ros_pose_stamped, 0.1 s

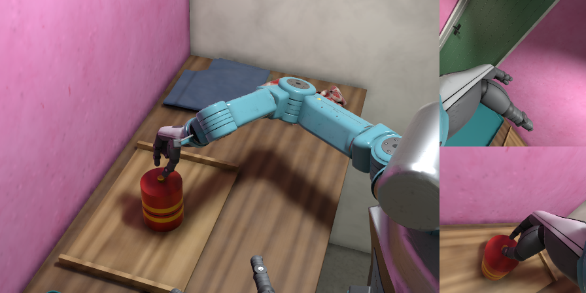R 594 -360 983, 31 14 -94, 48 -88 2, 12, tips 15 27 124, 15 66 125, 6 43 72. L 490 180 1281, 43 -90 -5, -90 -43 3, 96, tips 15 12 123, 21 -106 124, 4 -106 125. Base. Camera 517 633 1906, -4 -75 -66, -100 4 1
right_pose: {position: {x: 0.5940, y: -0.3598, z: 0.9834}, orientation: {x: -0.954, y: -0.243, z: -0.172, w: 0.031}}
right_gripper: {position: 0.0122}
right_thumb: {thumb_x: 0.0149, thumb_y: 0.0275, thumb_z: 0.1243}
right_index: {index_x: 0.0151, index_y: 0.0665, index_z: 0.1250}
right_middle: {middle_x: 0.0061, middle_y: 0.0428, middle_z: 0.0716}
left_pose: {position: {x: 0.4897, y: 0.1797, z: 1.2810}, orientation: {x: 0.619, y: -0.378, z: 0.576, w: 0.376}}
left_gripper: {position: 0.0960}
left_thumb: {thumb_x: 0.0151, thumb_y: 0.0119, thumb_z: 0.1231}
left_index: {index_x: 0.0212, index_y: -0.1056, index_z: 0.1243}
left_middle: {middle_x: 0.0041, middle_y: -0.1061, middle_z: 0.1253}
base: {forward: 0.0000, left: 0.0000, turn_left: 0.000}

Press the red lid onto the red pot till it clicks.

right_pose: {position: {x: 0.5841, y: -0.3564, z: 1.0234}, orientation: {x: -0.954, y: -0.244, z: -0.171, w: 0.031}}
right_gripper: {position: 0.0125}
right_thumb: {thumb_x: 0.0147, thumb_y: 0.0272, thumb_z: 0.1243}
right_index: {index_x: 0.0150, index_y: 0.0661, index_z: 0.1249}
right_middle: {middle_x: 0.0058, middle_y: 0.0435, middle_z: 0.0733}
left_pose: {position: {x: 0.4896, y: 0.1798, z: 1.2809}, orientation: {x: 0.619, y: -0.378, z: 0.576, w: 0.376}}
base: {forward: -0.0001, left: 0.0000, turn_left: 0.000}
